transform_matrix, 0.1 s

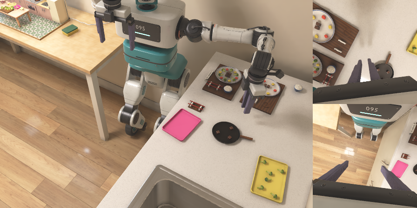R 373 4 278, 0 0 -100, 0 100 0, 128. L 321 571 70, -1 0 -100, 87 49 -1, 23. Base. Camera 1239 559 991, -63 -27 -73, -40 92 0
right matrix: -1.000 0.002 0.001 0.373 0.002 1.000 0.001 0.004 -0.001 0.001 -1.000 0.278; gripper: 0.128
left matrix: -0.488 0.873 -0.006 0.321 0.873 0.488 -0.004 0.571 -0.001 -0.007 -1.000 0.070; gripper: 0.023
base: 0.000 0.000 0.000

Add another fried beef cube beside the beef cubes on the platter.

right matrix: -1.000 0.002 0.000 0.373 0.002 1.000 0.002 0.004 0.000 0.002 -1.000 0.278
left matrix: -0.527 0.850 0.001 0.335 0.850 0.527 0.001 0.566 0.000 0.002 -1.000 0.070
